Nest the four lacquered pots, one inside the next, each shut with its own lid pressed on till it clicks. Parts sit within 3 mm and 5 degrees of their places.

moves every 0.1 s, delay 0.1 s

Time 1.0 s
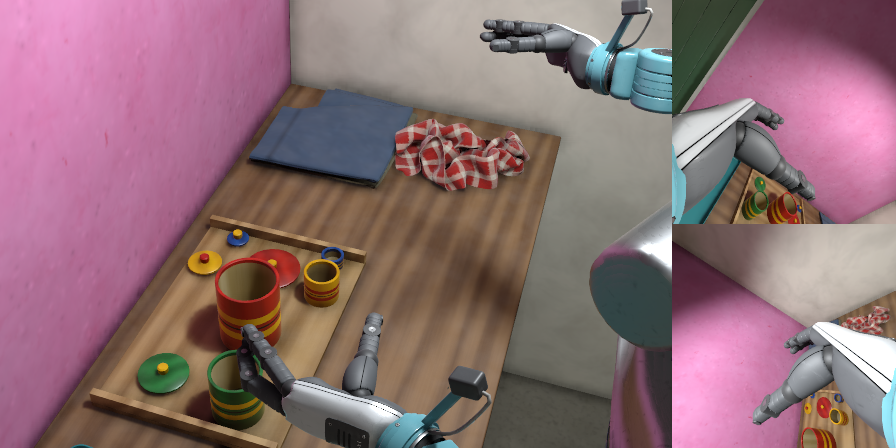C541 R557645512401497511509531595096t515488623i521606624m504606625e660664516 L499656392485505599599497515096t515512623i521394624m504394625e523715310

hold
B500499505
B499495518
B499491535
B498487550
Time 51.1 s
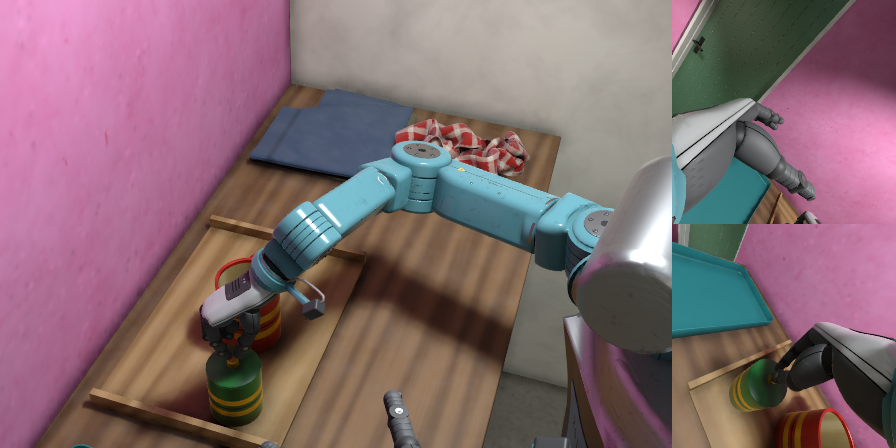C541 R469741459498600499401498487000t515539624i517554626m506543574e537710520 L504656364453505588588497547096t515512623i521394624m504394625e554715295

Rt502516494i503483493m500500497
R500500500t501513495i502487495
Rt501506498i501494498
Rt500493500i499507500m500500501
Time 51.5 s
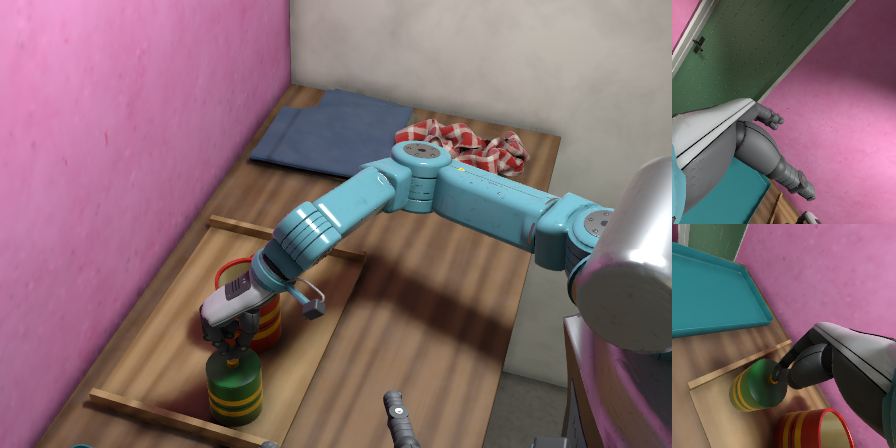C541 R469741459498600499401498487000t515542624i517551625m507543572e537710520 L504656364453505588588497547096t515512623i521394624m504394625e554715295

Rt500485500i498516501m500500502
Rt500486500i499516501m500500502
Ri499510500
hold
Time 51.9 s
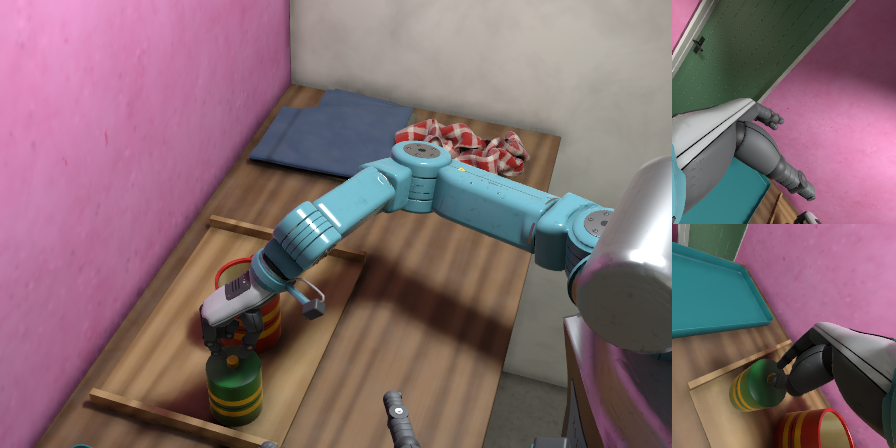C541 R469741459498600499401498487008t515530624i515564626m507543574e537710520 L504656364453505588588497547096t515512623i521394624m504394625e554715295

hold
hold
R500502501
R499505503
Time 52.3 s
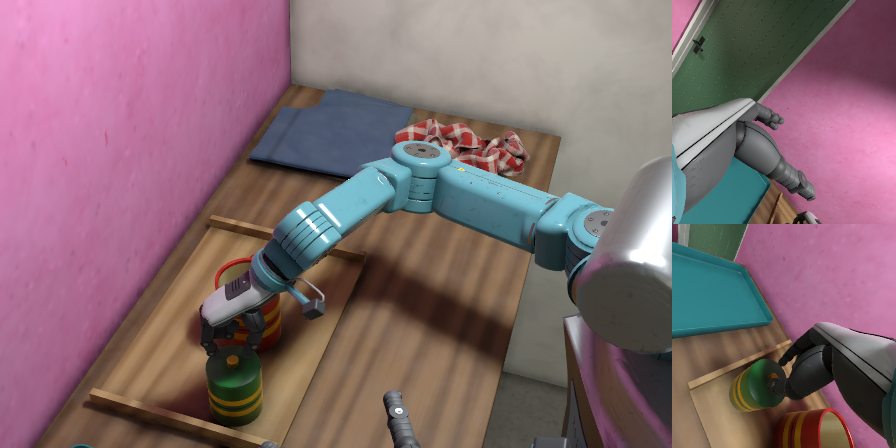C541 R469741459498600499401498487014t515526624i515567626m507543574e537710520 L504656364453505588588497547096t515512623i521394624m504394625e554715295

R499508505
R499510505
R499511503t500501500
R500511501
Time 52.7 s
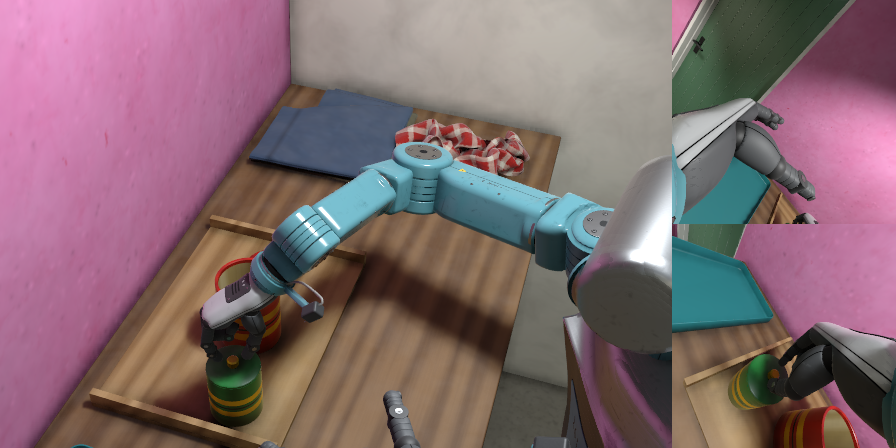C541 R469745461498600499401498487014t515526624i515567626m507543574e538712522 L504656364453505588588497547096t515512623i521394624m504394625e554715295

R500508500
R500504500
hold
hold
hold
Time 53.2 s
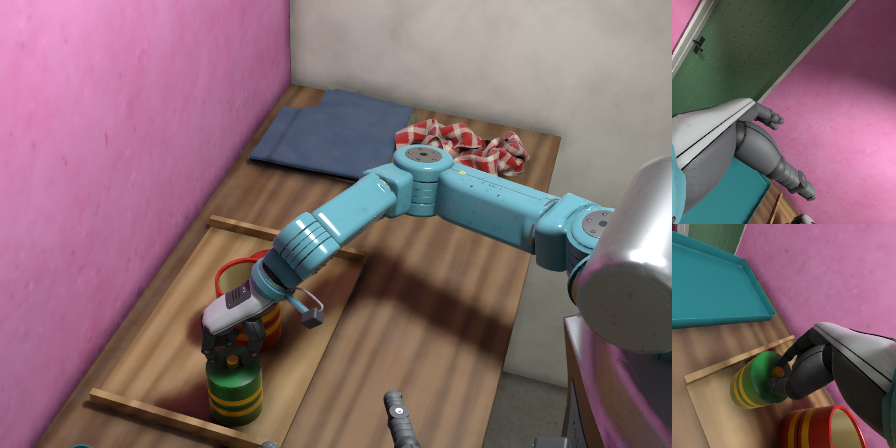C541 R469747461498600499401498487013t515527624i515567626m507543574e539713522 L504656364453505588588497547096t515512623i521394624m504394625e554715295

Rt500504500i500495500
hold
Ri500495500
Rt500504500i501495500
Rt500504500i501495500
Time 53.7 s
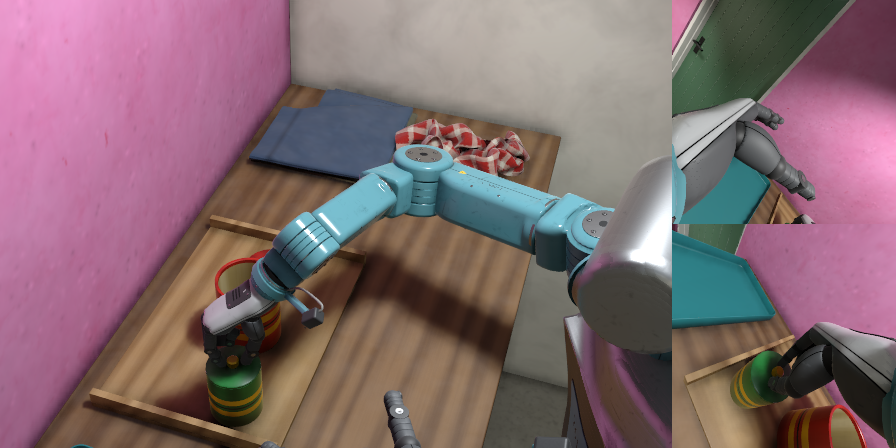C541 R469747461498600499401498487008t515529624i515562626m507543574e539713522 L504656364453505588588497547096t515512623i521394624m504394625e554715295

Rt500504500i500499500
R500502500t500505500
Rt500506498i501491497
Rt502516495i504480493m500500498
Rt503526489i506470487m500500497
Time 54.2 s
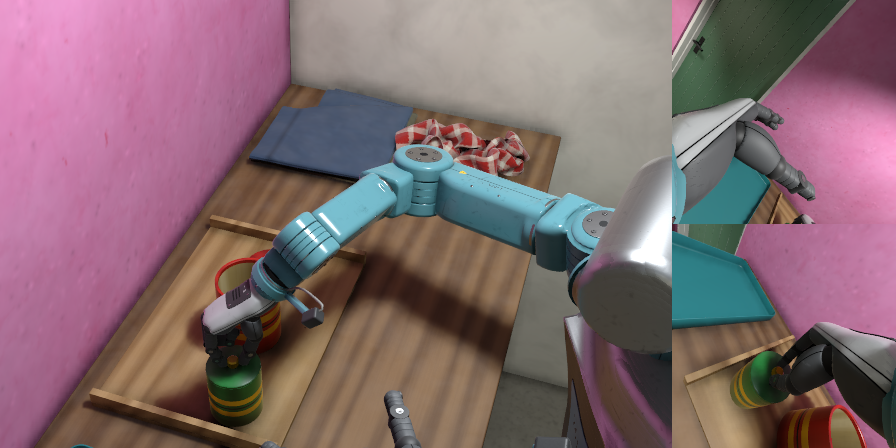C541 R469747461498600499401498487004t515533624i516560626m507543574e539713522 L504656364453505588588497547096t515512623i521394624m504394625e554715295

R500501500t503528488i505470486m500500497
R500500500t503528488m500500497
R500498500m500500497
R500496500t503525490i505473488m500500497
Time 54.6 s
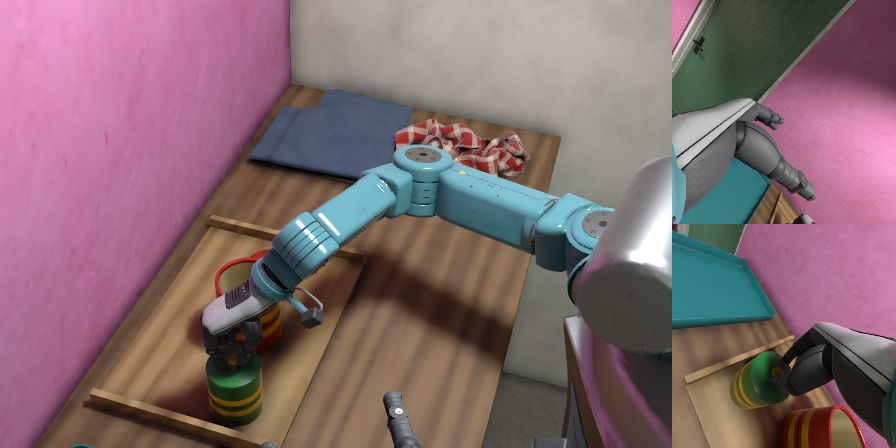C541 R469747461498600499401498487002t515533624i516559626m507543569e538713522 L504656364453505588588497547096t515512623i521394624m504394625e554715295

R500494500t502518493i503480492m500500497
R500492500m500500497
R500491500t503522492i504477490m500500497
R500491500t503525490i505475488m500500497
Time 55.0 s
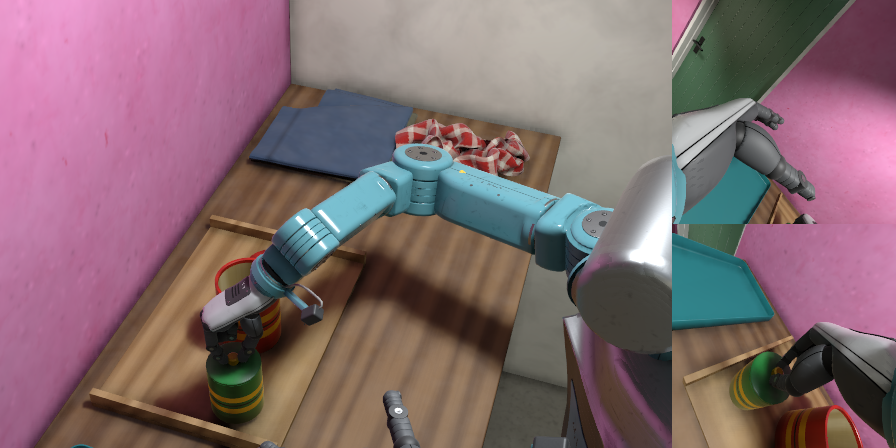C541 R469745461498600499401498487003t515533624i516559626m507544566e538712522 L504656364453505588588497547096t515512623i521394624m504394625e554715295

R500491499t504527489i505472487
R500492499t505529488i504471486m500501498
R500495500
Rm500501499
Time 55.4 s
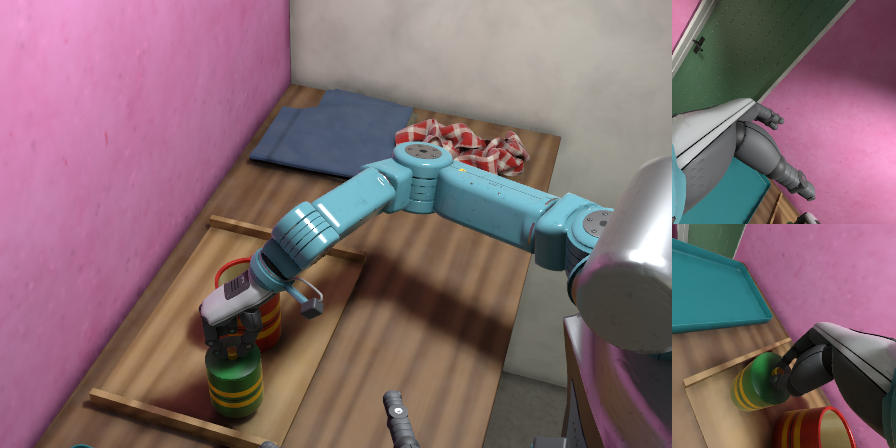C541 R469742461498600499401498487003t514533624i516558626m507544563e538711521 L504656364453505588588497547096t515512623i521394624m504394625e554715295

hold
hold
R500497500
R500495500
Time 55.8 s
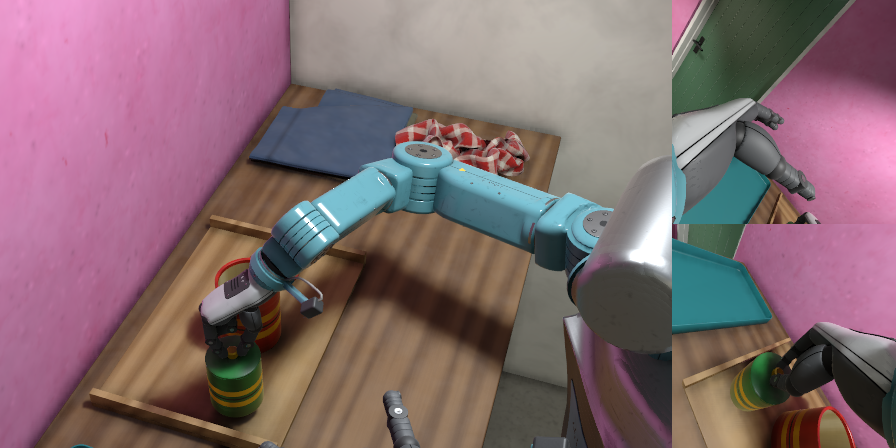C541 R469742461498600499401498487003t514533624i516558626m507545563e538711521 L504656364453505588588497547096t515512623i521394624m504394625e554715295

R500492500
R501488500
R501481501500501500500
R501476502
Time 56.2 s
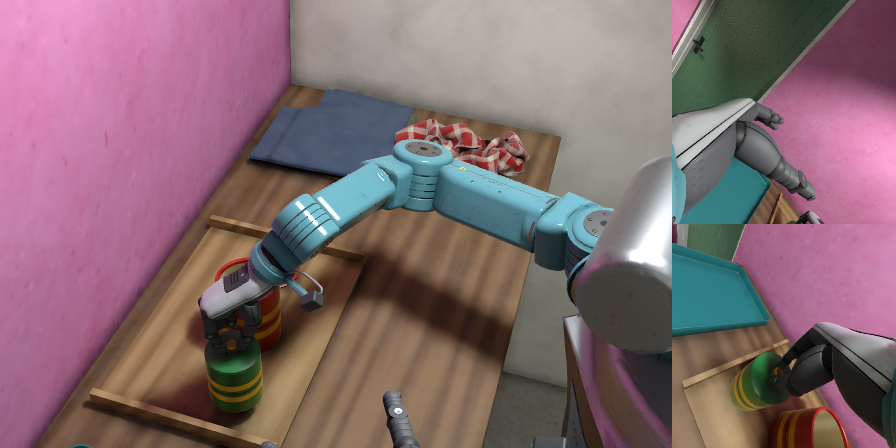C541 R469737461498600499401498488003t514533624i516558626m507545563e537709521 L504656364453505588588497547096t515512623i521394624m504394625e554715295

R500470504500502500500
R500465507500502500500
R501461511500503500500e501480501
R502461515500504500500e503479503
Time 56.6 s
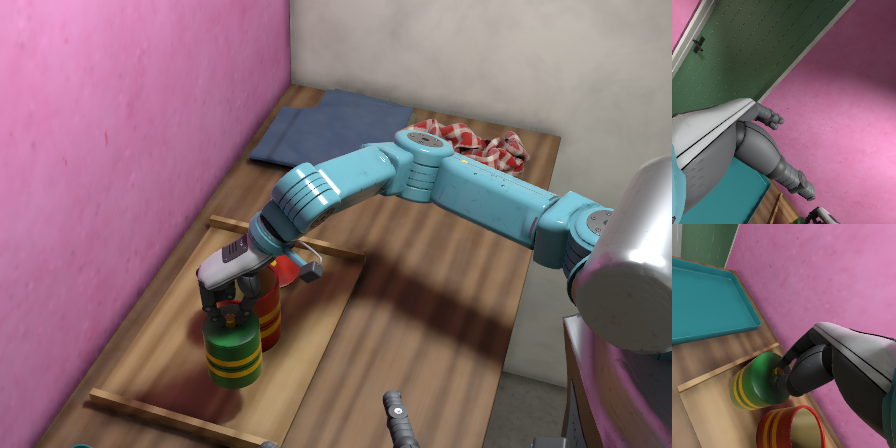C541 R469723464498600499400498491003t514533624i516558626m507545563e537703520 L504656364453505588588497547096t515512623i521394624m504394625e554715295

R502464521500505500500
R502468525501506500500
R502474530501507500500
R502481533500508500500
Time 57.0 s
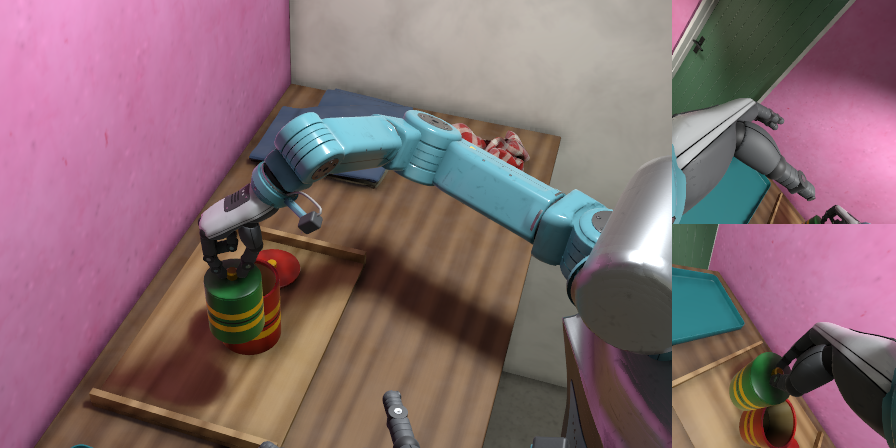C541 R470711473497600500400497498003t514533624i516558626m507545563e538698522 L504656364453505588588497547096t515512623i521394624m504394625e554715295

R502489536500508500500
R502496536500508500500t506529487i505472486
R502503534501508500500
R502507530501507500500
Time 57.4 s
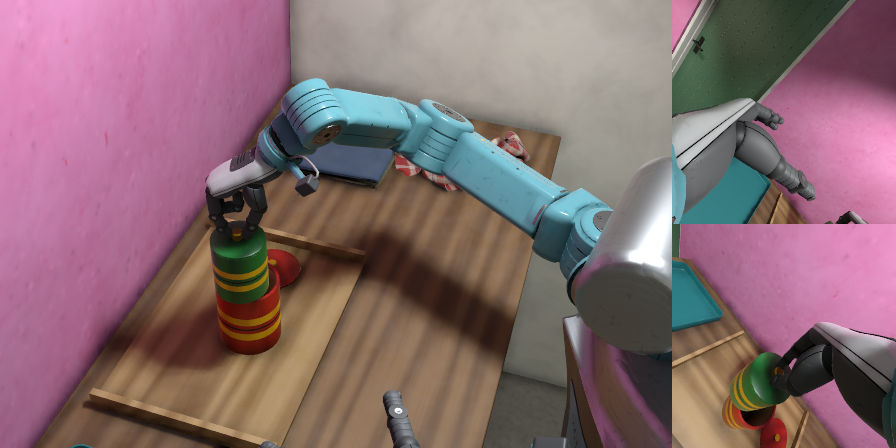C541 R471708488497600500401497510003t515533624i517558626m507545563e543696527 L504656364453505588588497547096t515512623i521394624m504394625e554715295

R502509522501506500500
R501509515500504500500
R501508508500503500500
R500504505
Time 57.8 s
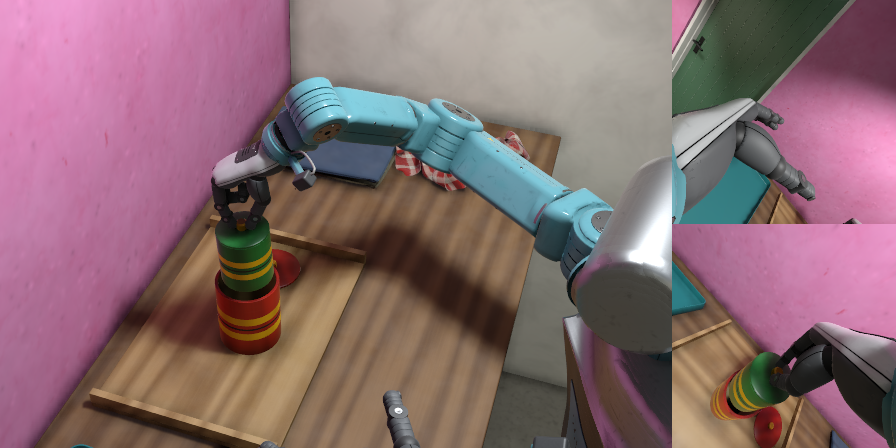C541 R471712497498600501402498517003t515533624i517558626m507545563e548699531 L504656364453505588588497547096t515512623i521394624m504394625e554715295

R500502502
hold
hold
hold
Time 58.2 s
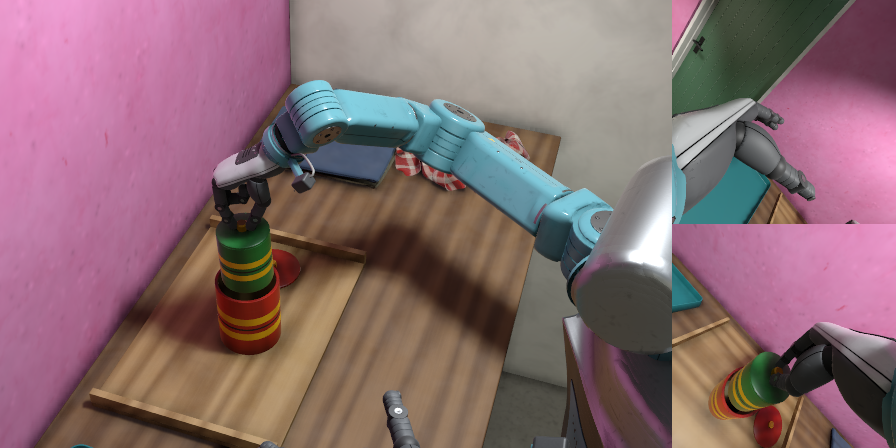C541 R471713497497600501402497518003t515533624i517558626m507545563e548699532 L504656364453505588588497547096t515512623i521394624m504394625e554715295

hold
hold
hold
R500501500t506528488i504471486
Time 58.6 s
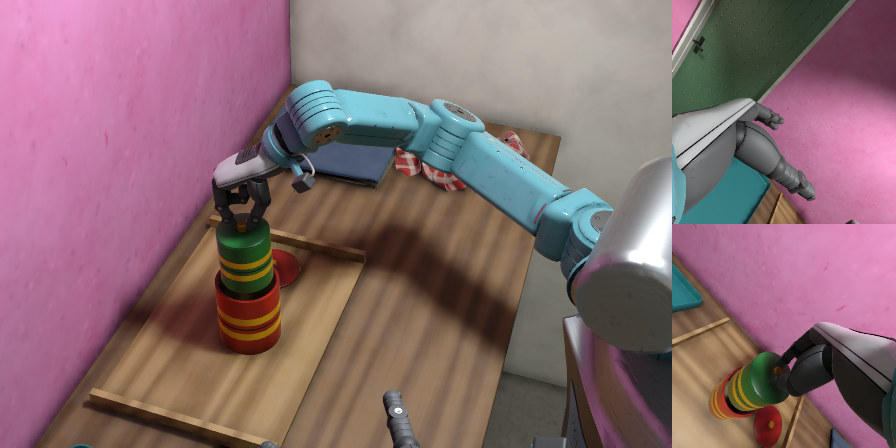C541 R471713497497600501402497518003t515533624i517558626m507545563e548699532 L504656364453505588588497547096t515512623i521394624m504394625e554715295

R500505501e504499503
R500510502
R500513502
R500520501
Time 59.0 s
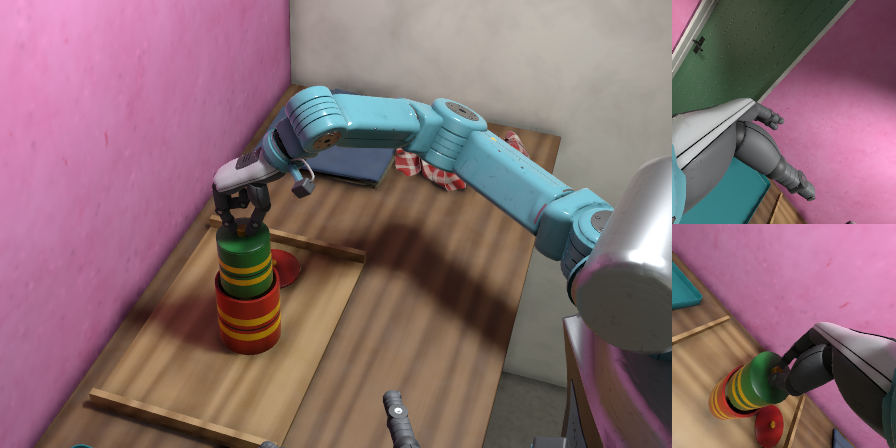C541 R471717498497600501402497518003t518533624i516558626m507545563e549700533 L504656364453505588588497547096t515512623i521394624m504394625e554715295

R500525500
R501528500
R500528500
R500528500t500529487i506472486
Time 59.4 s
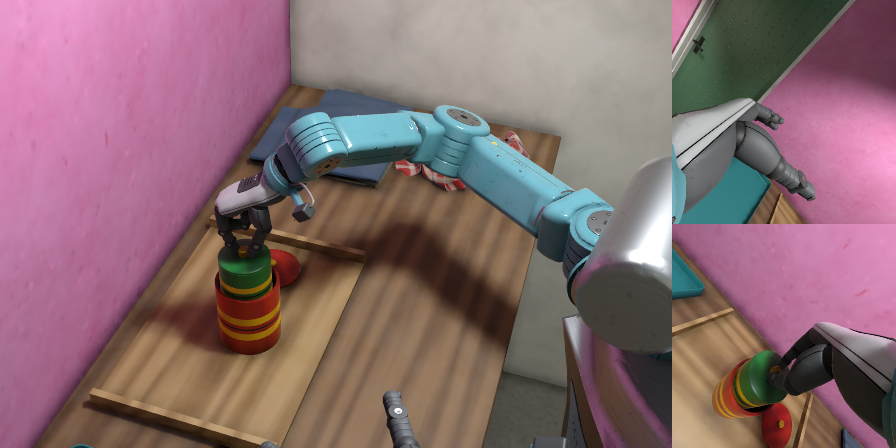C541 R471729498498600501402497518003t520533624i516558626m507545563e552705535 L504656364453505588588497547096t515512623i521394624m504394625e554715295

R500528500
R501528500
R501527500t499528488
R500522500
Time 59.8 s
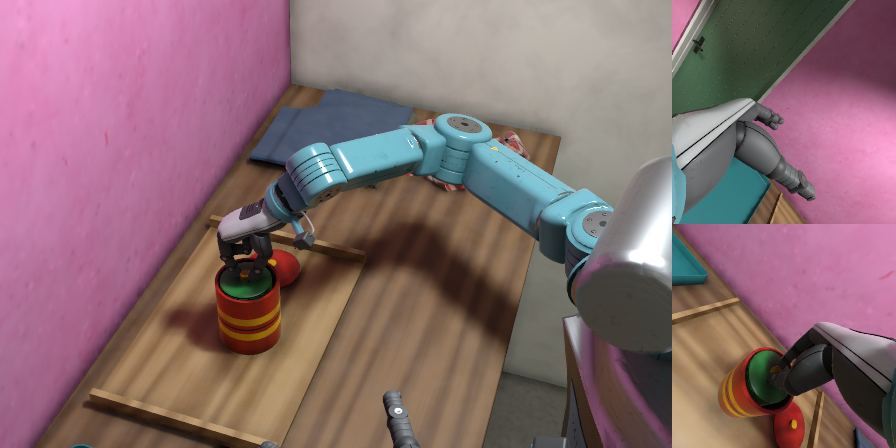C541 R471742498498600501402497518003t520533624i516558626m507545563e554709536 L504656364453505588588497547096t515512623i521394624m504394625e554715295

R500516500
R500509500
R500505500t498528488
R500505501
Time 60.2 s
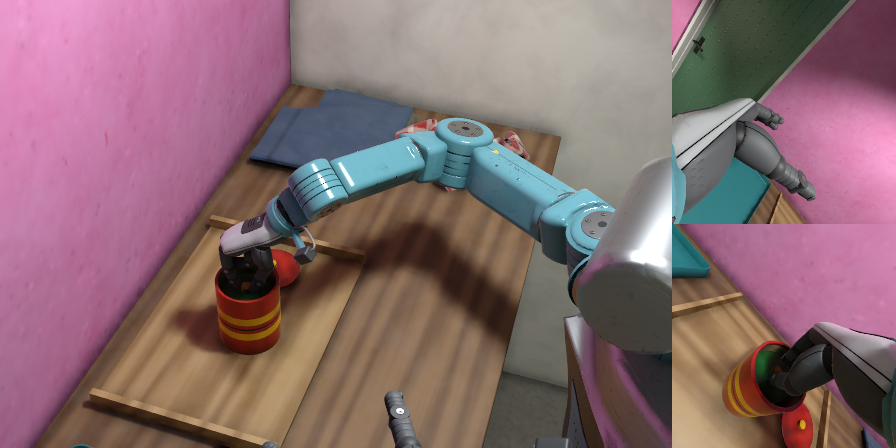C541 R471746498497600501402497518003t520533624i516558626m507545563e555711536 L505656364453505588588497547096t515512623i521394624m504394625e554715295

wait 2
Rt498515495i503485494
R500504501t501500500i500499500
R500503501t500499500i500501500
R500502500t500499500i500502500
R500502500t500499500i500502500
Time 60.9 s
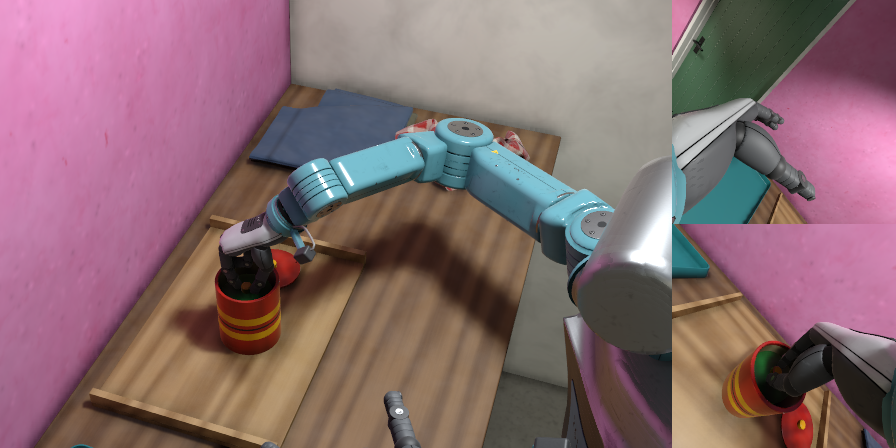C541 R471746498497600501402497518006t520531624i516559626m507545563e555711537 L504656364453505588588497547096t515512623i521394624m504394625e554715295

Rt499498500i499503500
Rt497495500i499507500m500499504
Rt495494500i499507499
Rt494494500i499506499m500499508
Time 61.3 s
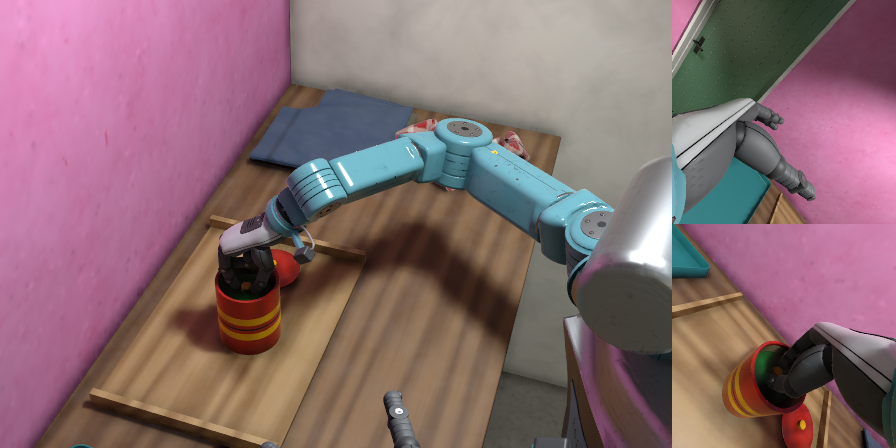C541 R471746498497600501402497518011t519528624i515565625m507544566e555711536 L504656364453505588588497547096t515512623i521394624m504394625e554715295

Rt494495500i500501500
R501500501m499501504
R501498500t496497501m499500502
Ri500498500m500500502
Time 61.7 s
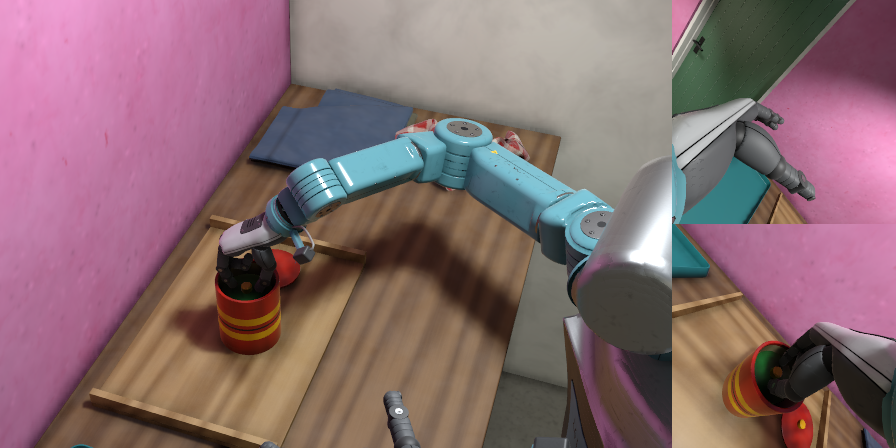C541 R471745498498600501402497518016t513524624i515567625m506544571e555711536 L504656364453505588588497547096t515512623i521394624m504394625e554715295

R500499498t501502500m500500502
R500501498t503504500m500500502
R500503499t503504500
R500503500
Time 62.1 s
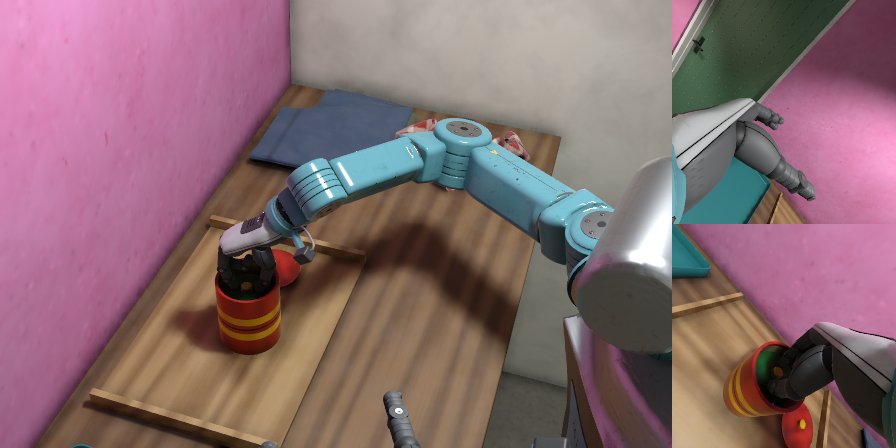C541 R471745498497600501402497518013t514526624i515566625m506543574e555711536 L504656364453505588588497547096t515512623i521394624m504394625e554715295

Rt501502500
hold
Rt501502500
Rt501504500i500497500
Rt501506500i500495500
Rt501507500i501495500
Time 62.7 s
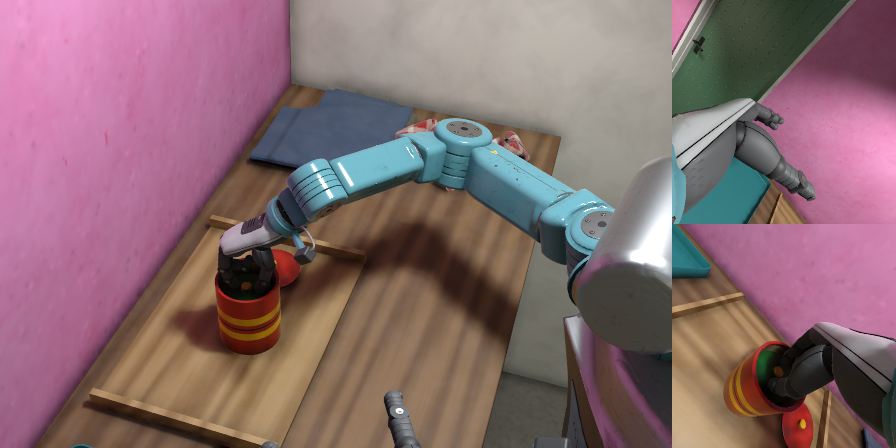C541 R472745497498600501402497518011t514527625i515564626m506543574e555711536 L504656364453505588588497547096t515512623i521394624m504394625e554715295

Rt501508499i501494500
Rt501508499i500498500
Rt501508499i500500499
Rt501506498i501494498
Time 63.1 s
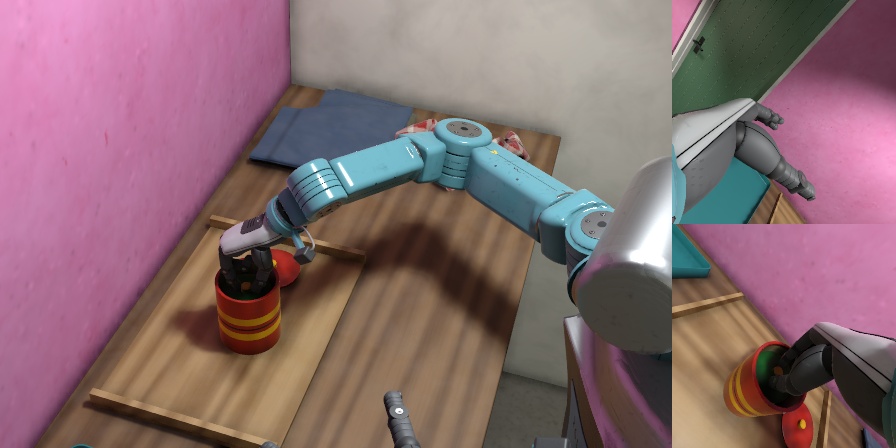C541 R472745497498600501402497518005t515532625i516561625m506543574e554711536 L504656364453505588588497547096t515512623i521394624m504394625e554715295

Rt501514495i502485495m500500498
Rt502521492i504477492m500500497
Rt502524491i504476490m500500497
Rm500500497
R500501500t503524491m500500497
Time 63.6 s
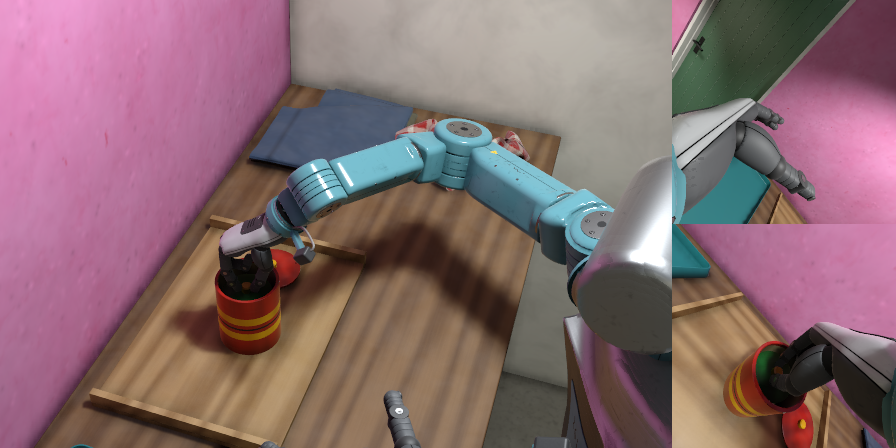C541 R471745498497600501402497518003t515533624i520558626m506543571e555711536 L504656364453505588588497547096t515512623i521394624m504394625e554715295

R500499500m500500497
R500498501m500500497
R500497501e501495501
R500496501t504517494i499484493m500500497
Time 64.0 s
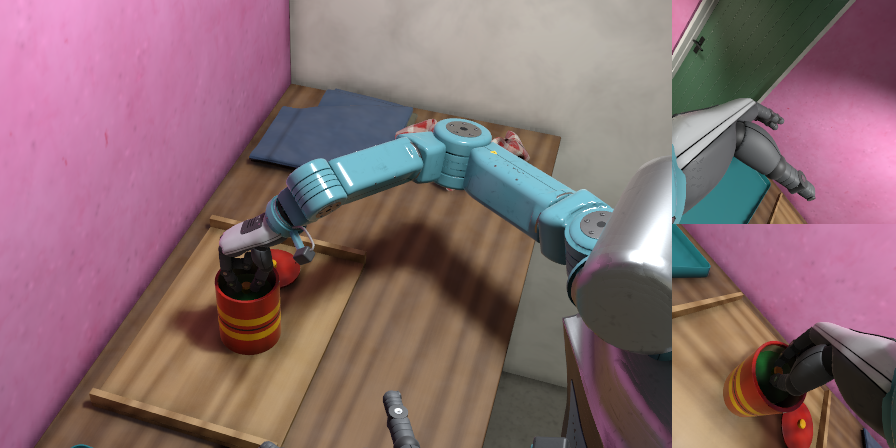C541 R471745498498600501402498518002t514534624i520558626m506544567e554711536 L504656364453505588588497547096t515512623i521394624m504394625e554715295

R500497501t506519493i499482492m500500497
R500499501t507521492i500479491
R500500501t506524491i502477490m500501498
R501501500
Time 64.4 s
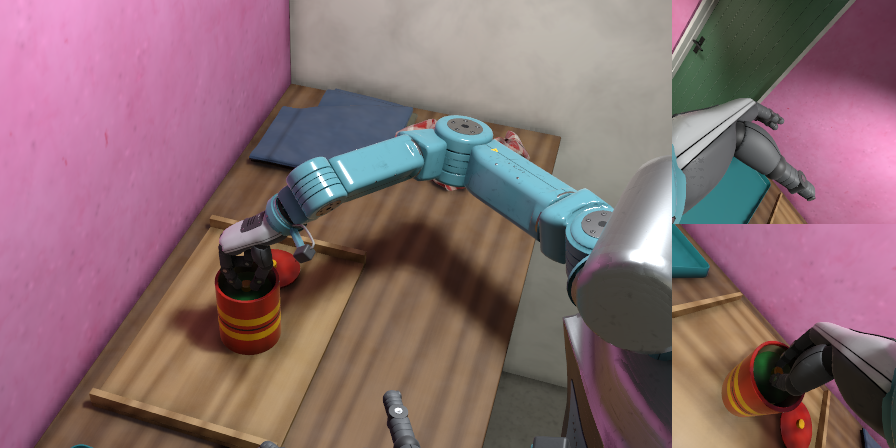C541 R471745498498600501402497518003t516533624i518559625m506544564e555710537 L504656364453505588588497547096t515512623i521394624m504394625e554715295

R501502500m500501499
R500503500t504521492i504481492
R500504500t502514496i502487496
Rt501512496i501489496
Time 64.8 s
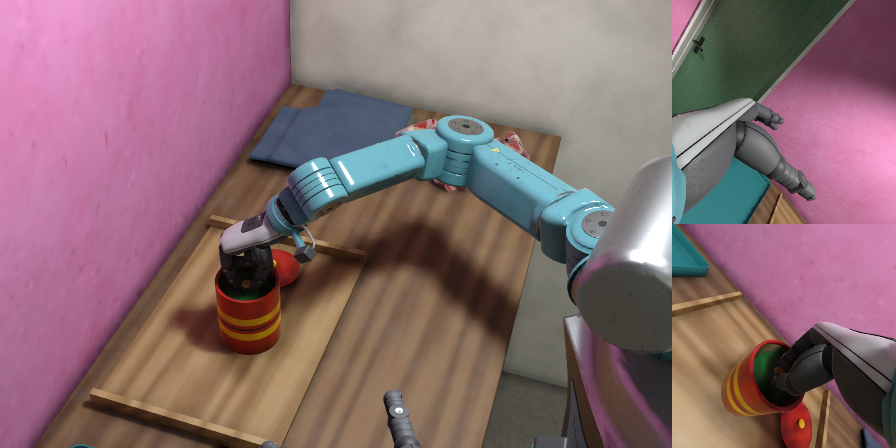C541 R471745499497600501402497518003t517534624i517559626m506545563e555710537 L504656364453505588588497547096t515512623i521394624m504394625e554715295

Rt501514496i501485495
Rt502516495i503483494
Rt503518494i504481493
R500503500t503522492i504477491
R500501499t503523491i503476490
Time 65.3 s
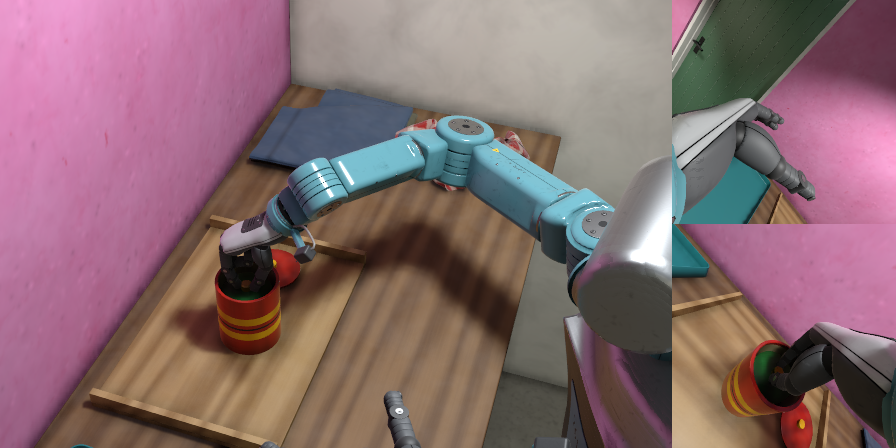C541 R471745499497600501402497518003t517534624i518559626m506545563e555710537 L504656364453505588588497547096t515512623i521394624m504394625e554715295

R500499499t502523491
R501498500
R501497500t502517494i503483493
R501497500t502514496i503486495
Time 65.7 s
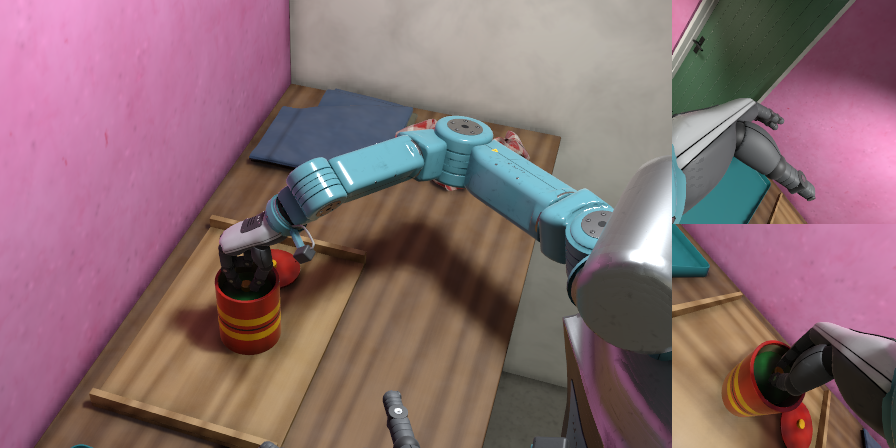C541 R471745498498600501402497518003t516534624i516559626m506545563e555710537 L504656364453505588588497547096t515512623i521394624m504394625e554715295

R501497499t502516495i503483494
R501499499t501519493i503481492
R501500500t502522492i503479491
R501502500t502524491i504477490
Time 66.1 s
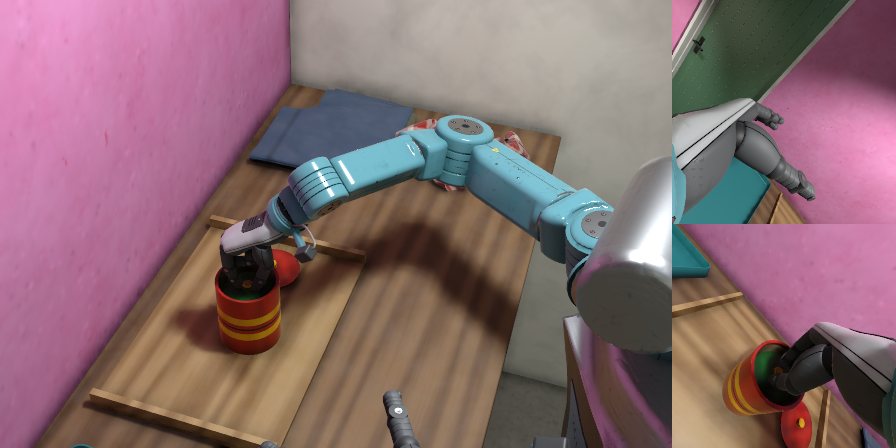C541 R472745498498600501402497518004t516533625i516559626m506545563e555710537 L504656364453505588588497547096t515512623i521394624m504394625e554715295

R500503500
R500503500t501517494i503483494
R500504500t501519493i500481492
Rt501521492i500479491
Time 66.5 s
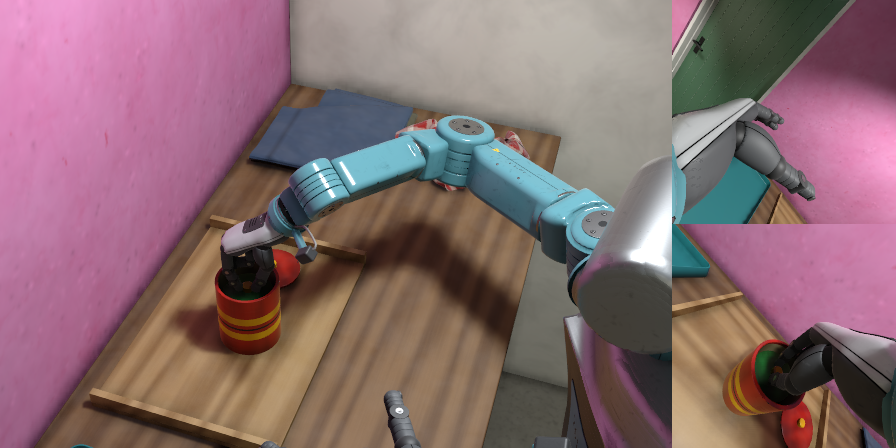C541 R472745498497600501402497518003t516533624i519559626m506545563e555710537 L504656364453505588588497547096t515512623i521394624m504394625e554715295

Rt502523491i502477489
Rt503523491
Ri502477490
hold
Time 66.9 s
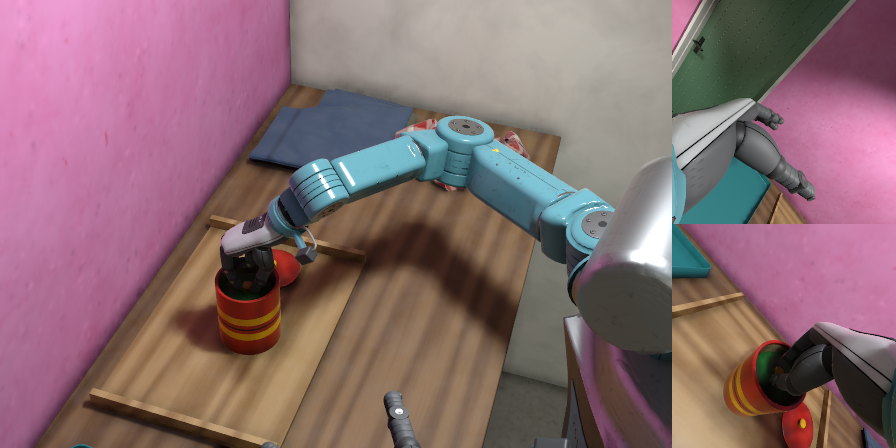C541 R472745498497600501402497518003t515534624i516559625m506545563e555710537 L504656364453505588588497547096t515512623i521394624m504394625e554715295

Rt503517494i502483493
Rt499506498i498493497
Rt498499500i497500500
Rt499499500i499501500
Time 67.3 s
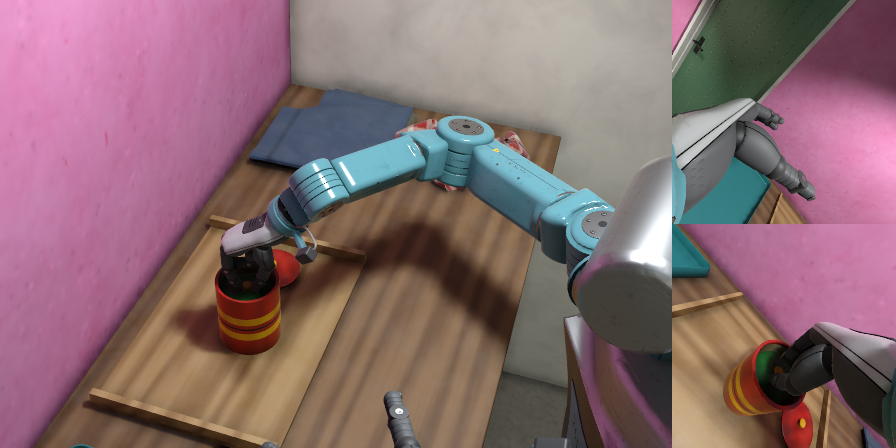C541 R472746498497600501402497518004t516533624i517560625m506545563e555710537 L504656364453505588588497547096t515512623i521394624m504394625e554715295

Rt500498500i499501500
Rt499497500i499502499
Rt499495500i499504499m500500502
Rt499494501i499505500
Rt499494501i499503501m500499507
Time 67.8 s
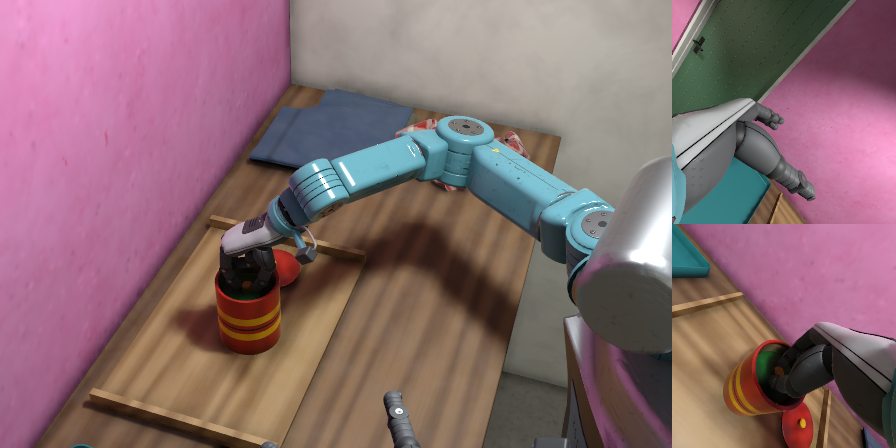C541 R472746498497600501402497518009t516531624i515565625m506545564e555710537 L504656364453505588588497547096t515512623i521394624m504394625e554715295

Rt499494501i500501500m500499504
Rt499494501m500498505
Rt499493501m500499504
hold
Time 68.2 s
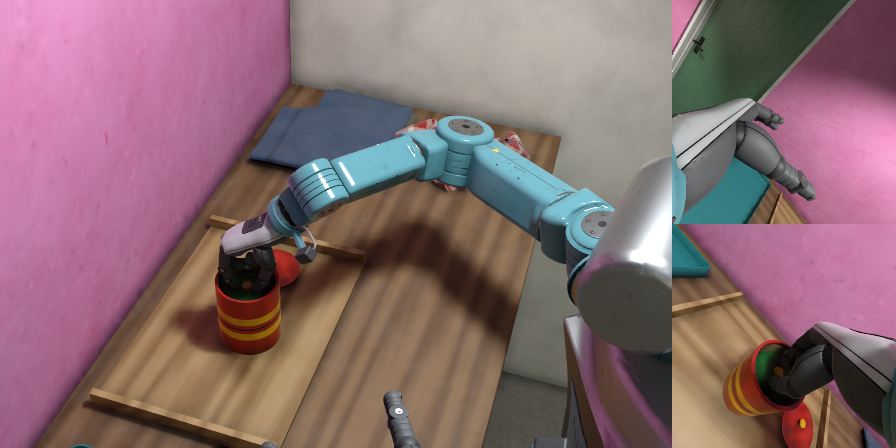C541 R472746498497600501402497518010t516529624i515566625m506542570e555710537 L504656364453505588588497547096t515512623i521394624m504394625e554715295

Rm500500502
Rt499494501m500500502
R501502500m500501502
R501495500
R501486500500501500500
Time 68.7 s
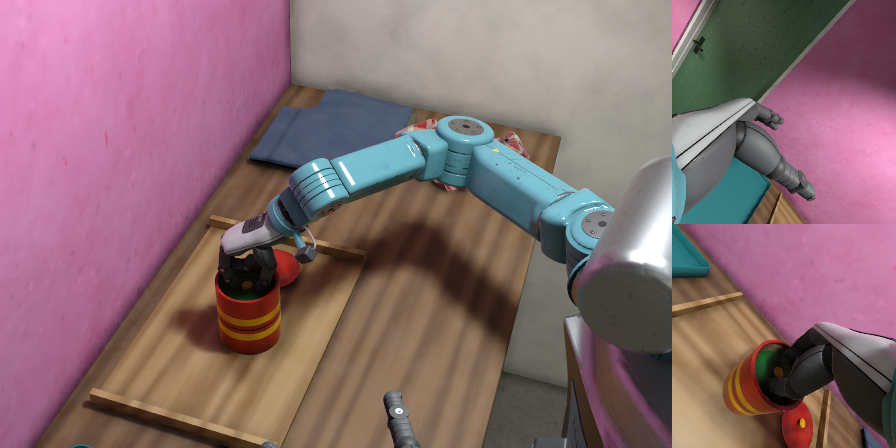C541 R472745498497600501402497518013t515526624i515566625m507543573e555710537 L504656364453505588588497547096t515512623i521394624m504394625e554715295

R501474503498503502500t500501500
R502468507496505503500t501504499
R505476515494509505500
R508489523492512506500t500503500
